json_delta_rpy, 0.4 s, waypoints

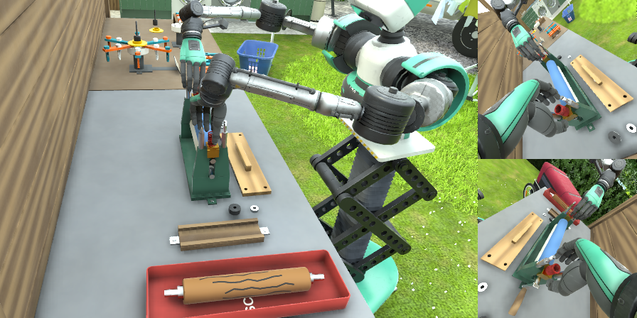R 587 -147 200, 3 1 -100, 0 100 1, 48, tips 15 15 124, 21 78 126, 4 78 126, -12 79 121, -28 80 109. L 587 155 200, 1 -1 -100, 1 100 -1, 47, tips 15 -16 124, 21 -78 125, 4 -78 125, -13 -79 122, -27 -81 109. Base. Camera 741 958 664, -23 -80 -55, -97 22 8

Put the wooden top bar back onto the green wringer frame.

{"right": {"position": {"x": -30.3, "y": 2.7, "z": 57.0}, "rotation": {"roll": 1.9, "pitch": 2.1, "yaw": -7.9}, "grip": 0.38, "thumb": {"thumb_x": 0.0, "thumb_y": 6.0, "thumb_z": 0.0}, "index": {"index_x": 0.0, "index_y": -6.0, "index_z": -1.0}, "middle": {"middle_x": 0.0, "middle_y": -6.0, "middle_z": -1.0}, "ring": {"ring_x": 0.0, "ring_y": -5.0, "ring_z": 0.0}, "little": {"little_x": 0.0, "little_y": -4.0, "little_z": 0.0}}, "left": {"position": {"x": -29.7, "y": -2.8, "z": 57.1}, "rotation": {"roll": -1.3, "pitch": 2.0, "yaw": 8.6}, "grip": 0.40, "thumb": {"thumb_x": 0.0, "thumb_y": -5.0, "thumb_z": 0.0}, "index": {"index_x": 0.0, "index_y": 5.0, "index_z": 0.0}, "middle": {"middle_x": 0.0, "middle_y": 4.0, "middle_z": 0.0}, "ring": {"ring_x": 0.0, "ring_y": 5.0, "ring_z": 0.0}, "little": {"little_x": 0.0, "little_y": 4.0, "little_z": 0.0}}, "base": {"forward": -0.1, "left": -0.1, "turn_left": 0.0}}
